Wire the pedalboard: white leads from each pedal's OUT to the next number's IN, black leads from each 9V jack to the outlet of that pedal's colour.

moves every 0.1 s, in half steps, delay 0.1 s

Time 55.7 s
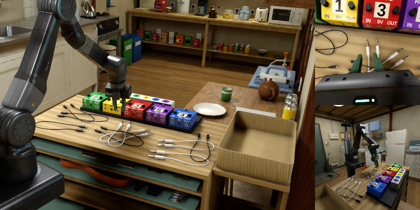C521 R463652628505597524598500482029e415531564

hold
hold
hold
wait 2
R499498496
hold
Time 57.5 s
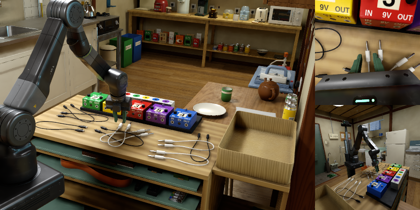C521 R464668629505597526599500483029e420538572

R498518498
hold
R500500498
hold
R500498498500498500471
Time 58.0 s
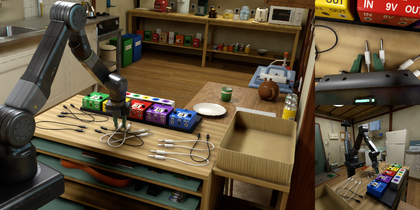C521 R464672628505597526599500483029e421541575

hold
hold
hold
hold
hold
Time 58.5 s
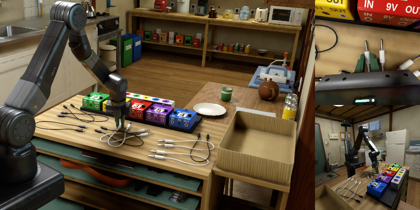C521 R464672628504597526599500484013e421541575

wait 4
R500490498
R498480500
R490462502500502500500
R479448508500504500500
R459444519500506500500
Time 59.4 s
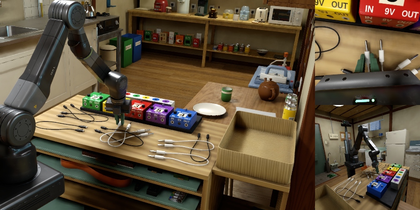C521 R463668629505597526599500484013e420539573

R437452529500508500500
R415468542500510502500
R400484549500510502500
R392494553500510500500
R388498554502510500500
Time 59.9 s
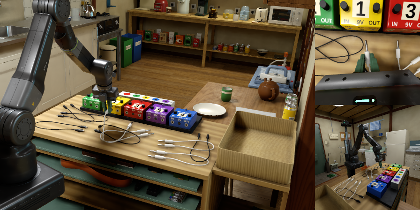C521 R445658638506597525597500476013e406533571

R388498554502510500500
R392500553500510502500
R406504548500510502500
R423512542500508502500
R449520529500506500500
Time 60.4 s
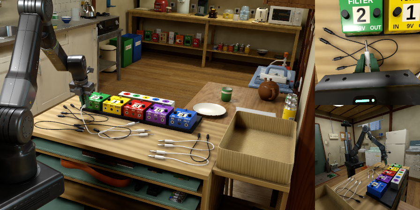C521 R417658652509597524594500467013e391535577

R473522520502504500500
R492518510
R499512504
R502506500
hold
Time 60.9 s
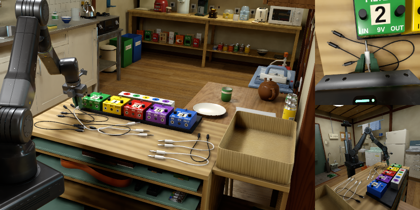C521 R409664658510596525593500464013e387539582

hold
hold
R503498504
R504498509
R507498513
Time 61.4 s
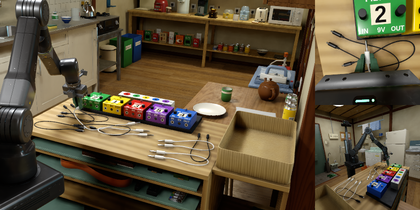C521 R410664658510596525593500464013e387540583

R509498514
R509498516
R508498519
R508498517
R508498521
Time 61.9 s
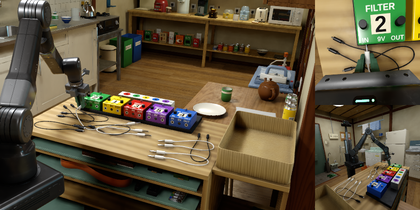C521 R412664662509597524593500464013e388542585

R509498523
R510498527502500500500
R510498527
R509498523
R506498517
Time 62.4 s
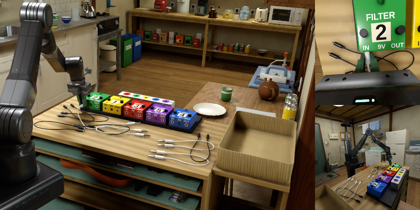C521 R413664666509597523593500464013e389545588

R505498515
hold
hold
R501498506
R500498498506500499512
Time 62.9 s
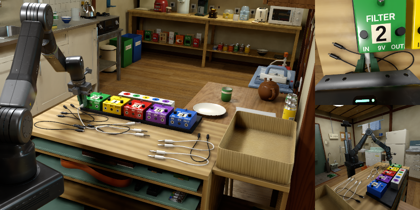C521 R413664666509597522593500464013e389545588

R499498496
R499498496
hold
R499496496
R499490496500500500500
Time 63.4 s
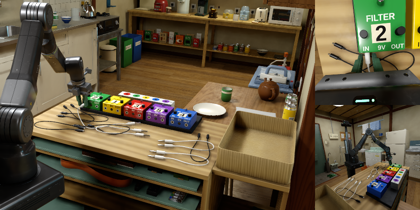C521 R413664666509597524593500464025e389544587

R501480496
R510462490500506500500
R525446483500514500500
R549444472500522500500
R572454465500530500500
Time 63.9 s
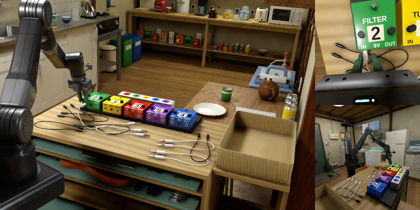C521 R415657665511597524591500460025e390540583

R593472454500536500500
R604486448500538500503
R612494446500540500500
R613496446500540500500
R611500445500540500500
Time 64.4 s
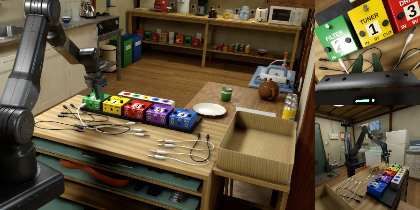C521 R440650653517597519574500433026e400536576

R609502445500538498500
R606510448500538498500
R597522454500538500500
R576538462500534500500
R554548473500526498500
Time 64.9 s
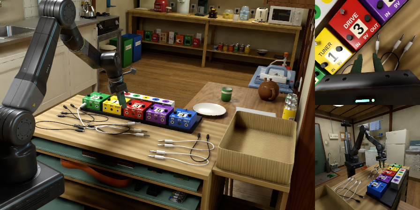C521 R468653640522597512545500411028e413538575

R531542483500516498500
R514528491500508500500
R503514495500504500500
hold
hold
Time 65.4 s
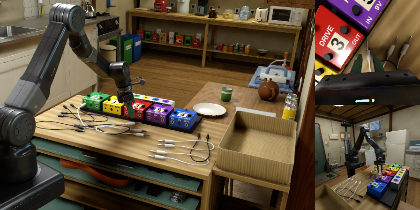C521 R477662636524597508532500405028e419543579

hold
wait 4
R498504498
R497512496
R497522496500498500500
R499530494
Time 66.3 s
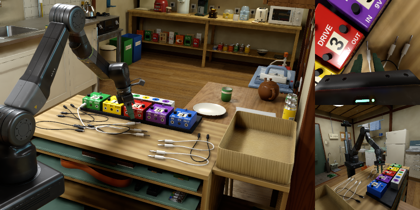C521 R476664636524597508532500405028e419544579

R499534494500498500500
R499530496
R498520498
R498512498
R500506498
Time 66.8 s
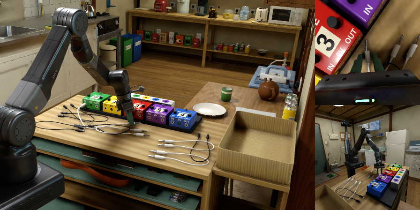C521 R476671635524597508533500406028e421547582

hold
R500498498
R500496498500500498472
hold
hold
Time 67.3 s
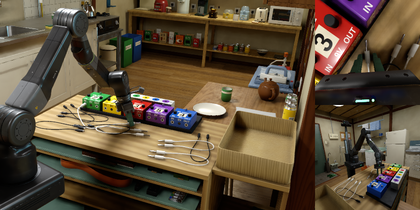C521 R476672635525597508533500406028e421548583

hold
hold
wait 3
R498492498
R498480498502498500500
R494464499502490500500
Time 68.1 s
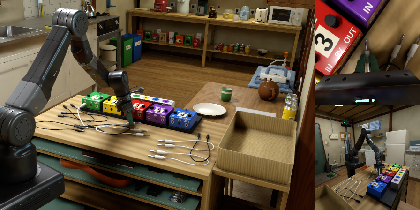C521 R476672635525597508533499406013e421548583

R486452501500478500500
R471446506498460500500
R455450507500446500500
R439466511500434500500
R429482511500430500500
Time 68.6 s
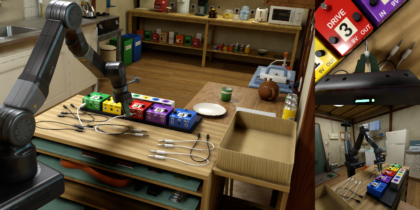C521 R470660636522596515558500418013e416539576

R429498513500434502500
R437508513500442502500
R457518511500460500500
R477524509500476500500
R491520506
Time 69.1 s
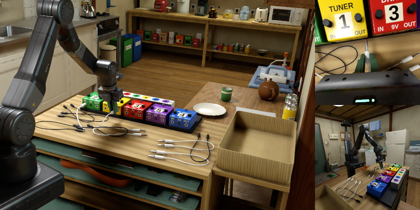C521 R454660640511596524592500460013e410536574

R499514504
R500506500500500500500
hold
hold
hold
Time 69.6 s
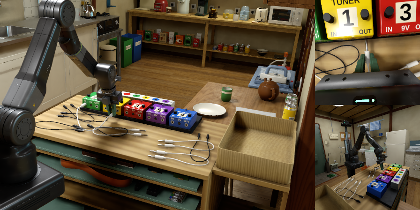C521 R453664641509597524593500464013e411538577

R502498502
R504498507
R506500511
R506498511
R504498509
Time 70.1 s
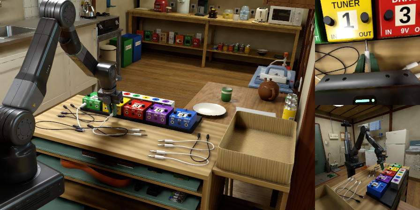C521 R454664643510597524593500464013e411539577

R504498507
hold
R500498500
hold
hold
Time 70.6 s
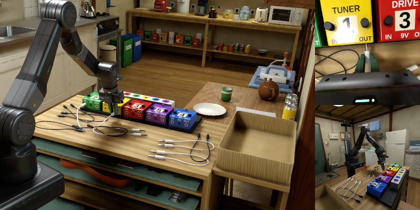C521 R455664645509597524593500464013e412540578

hold
R501498504
R504498509
R507498515
R508498519
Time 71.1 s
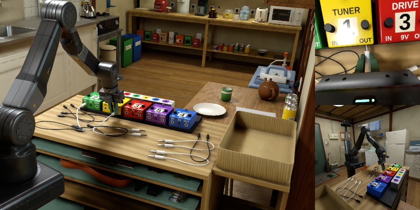C521 R455664646509597524593500464013e412541579

R509498523
R509498525
R512498526
R509498523
hold
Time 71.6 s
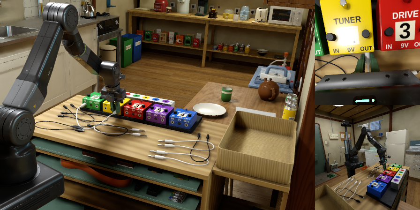C521 R456664649509597523593500464013e413543581

R508498517
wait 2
R503498505
R500498498504500497512
R499498496
hold
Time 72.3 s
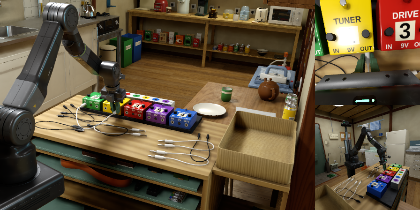C521 R456664649509597523593500464013e413543581

R499498496502500500500
R499496496
R499490496
R499482494500502500500
R504466489500512500500
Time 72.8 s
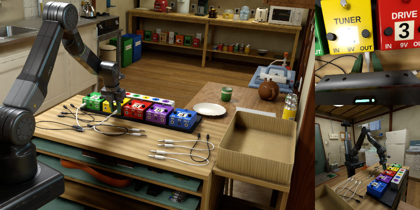C521 R456663649510597524593500464025e412542580

R510450482500524500500
R525444470500542500500
R536450458500556500500
R548466445500566500500
R557480437500570500503
